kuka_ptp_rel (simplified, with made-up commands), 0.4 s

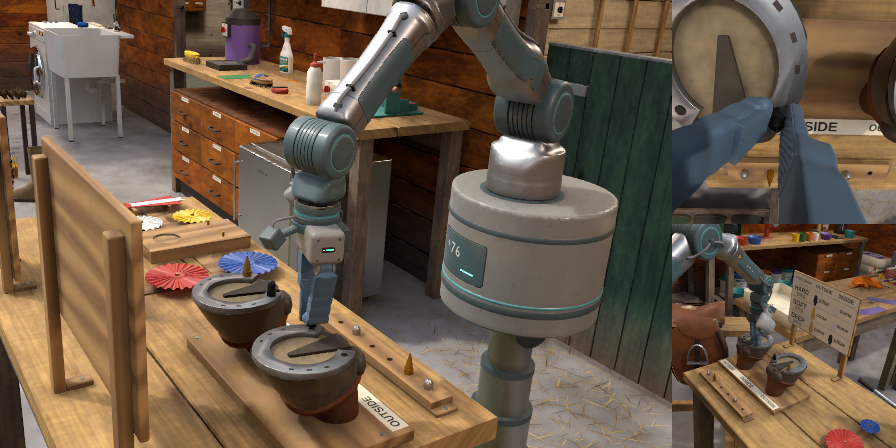R joints -27 51 77 -1 52 -147, 624 296 140, 0 -1 -100, -10 -99 1, 12. Torso joints 341. Base. Camera 1004 1180 622, -40 -85 -34, -91 40 5

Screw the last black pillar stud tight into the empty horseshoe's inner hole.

PTP_REL {A1 -0.32, A2 -0.08, A3 0.32, A4 0.09, A5 -0.03, A6 40.26}
GRIP(8.3)
